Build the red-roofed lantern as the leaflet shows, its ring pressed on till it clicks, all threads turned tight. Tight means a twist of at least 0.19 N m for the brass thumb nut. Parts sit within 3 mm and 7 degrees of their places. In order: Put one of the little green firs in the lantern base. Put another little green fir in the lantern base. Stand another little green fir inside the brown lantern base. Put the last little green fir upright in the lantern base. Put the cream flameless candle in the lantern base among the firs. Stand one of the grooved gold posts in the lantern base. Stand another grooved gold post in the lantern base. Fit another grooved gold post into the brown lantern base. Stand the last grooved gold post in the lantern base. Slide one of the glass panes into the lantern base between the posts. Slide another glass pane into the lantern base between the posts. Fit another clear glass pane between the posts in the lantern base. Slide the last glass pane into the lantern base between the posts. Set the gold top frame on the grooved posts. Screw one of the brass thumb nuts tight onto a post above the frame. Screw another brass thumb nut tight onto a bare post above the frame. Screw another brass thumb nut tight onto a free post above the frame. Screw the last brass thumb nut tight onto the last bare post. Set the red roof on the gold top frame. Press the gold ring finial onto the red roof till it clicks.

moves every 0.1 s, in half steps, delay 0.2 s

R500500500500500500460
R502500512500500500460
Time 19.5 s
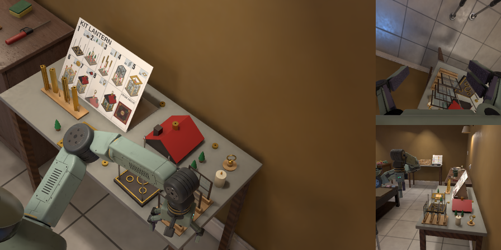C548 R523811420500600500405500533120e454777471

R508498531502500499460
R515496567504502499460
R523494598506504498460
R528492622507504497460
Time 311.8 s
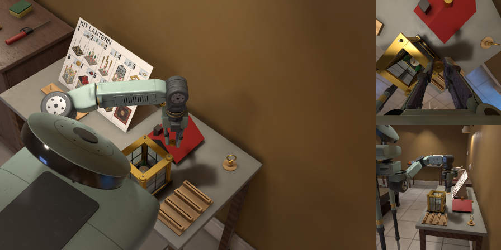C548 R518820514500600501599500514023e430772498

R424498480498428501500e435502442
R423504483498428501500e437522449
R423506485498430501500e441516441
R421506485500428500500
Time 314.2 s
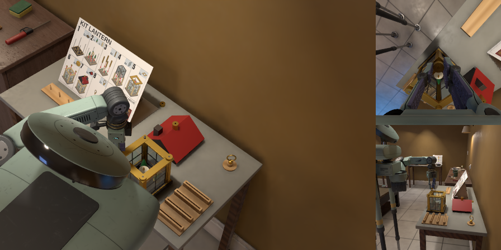C548 R474826504500600500499500600023e397775458

R500510500
R500510500
hold
R500500500
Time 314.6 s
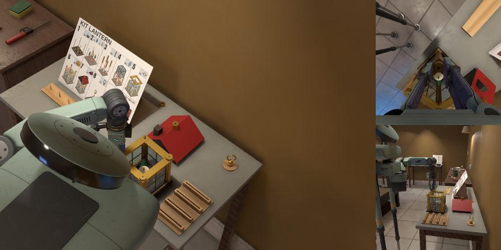C548 R474828504500600500499500600023e396776458

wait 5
R500498500500508500490
R500498500500544500500
R500498500500582500500
R500500500500604500500
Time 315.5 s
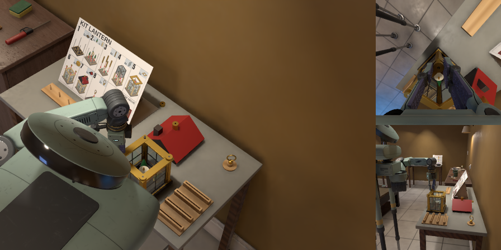C548 R474829504500600500504500600023e396776458

R500500500500610500500e496532519
R500500500500610500500e500506504
R500500500500608500500e501502502
R500500500500610500500e502498499
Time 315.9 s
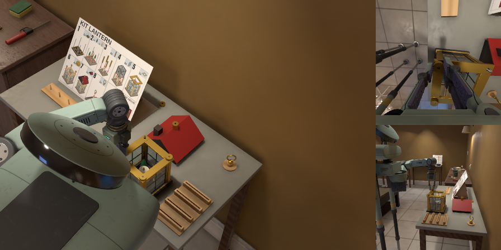C548 R474829504500600500569500573022e395785463

R500500500500612500500e501504504
R500500500500610500500e501500502
R500500500500610500500e503498501
R500500500500610500500e502496499
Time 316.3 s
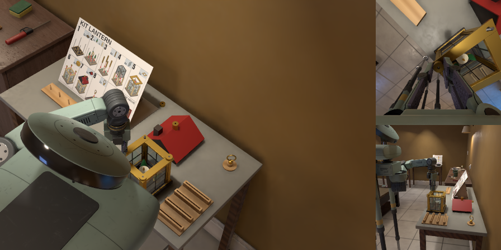C548 R474829504500600500600500504022e395785463

R500500500500608500500e502496499
R500500500500608500500e504492499
R500500500501608502500e501502504
R500500500501610502500e500498500
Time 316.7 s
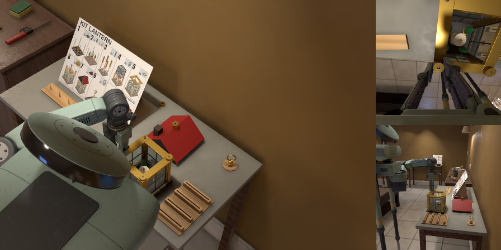C548 R474829504500600500574500432022e395785463

R500500500500608500500e501502502
R500500500500608500500e500500500
R500500500500610500500e500500500
R500500500500610500500e499506503
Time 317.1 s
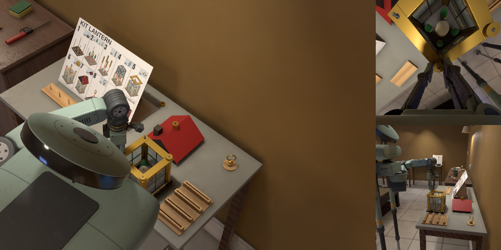C548 R474829504500600500505500400022e395784463

R500500500500612500500e500500500
R500500500500608500500e501502502
R500500500500608500500e500500500
R500500500500610500500e500500500
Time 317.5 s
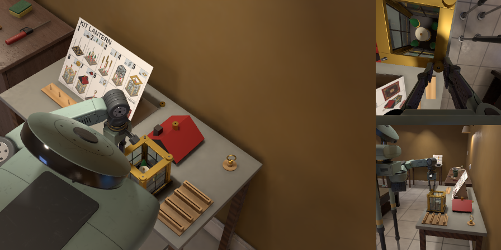C548 R474829504500600500434500425022e395785464

R500500500500610500500e499506503
R500500500500610500500e499500498
R500500500500610500500e500492494
R500500500500608500500e499498498
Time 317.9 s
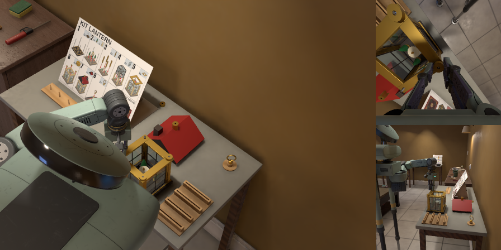C548 R474829504500600500400500493022e395785464

R500500500500602500500
R500500500500566500500
R500500500502526499500
hold
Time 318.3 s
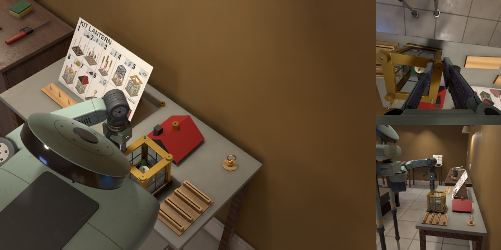C548 R474829504500600500421500562022e395787464

hold
R500500500500486500510
R501500502500468500509e502476489
R501500502500434500500
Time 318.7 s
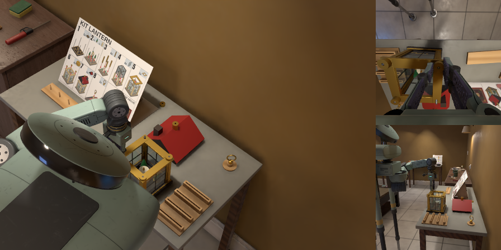C548 R474829504500600500424500565022e395789465

R500500500500404500500
R500500500500386500500e510432464
R500500500500384500500e509448473
R500500500500384500500e503476486
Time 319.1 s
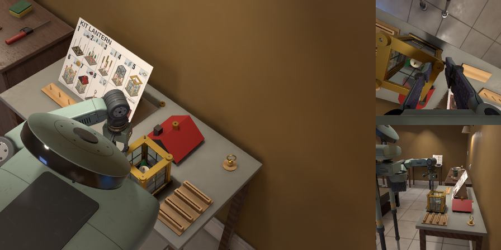C548 R474829504500600500402500519031e396782462

R500500500499382498500e499500498
R498500501500384500500e497502499
R498500501500384500500e499498498
R498500501500386500500e500500500
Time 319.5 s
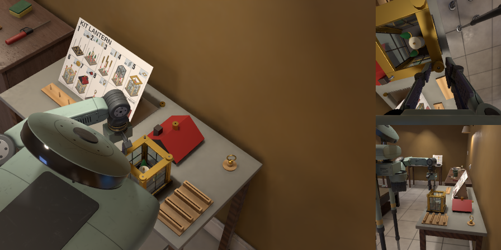C548 R474829504500600500420500440031e397775458

R500500500500384500500e497508503
R500500500500384500500e502498499
R500500500500384500500e503494497
R498498501500382500500e500502500
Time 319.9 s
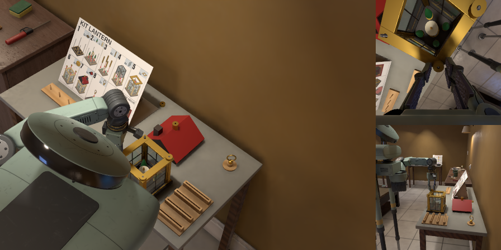C548 R474829504500600500488500401031e397776458

R500500500500384500500e499498498
R500500500500384500500e501496497
R500500500501384502500e498502501
R499500498500384500500e498512505
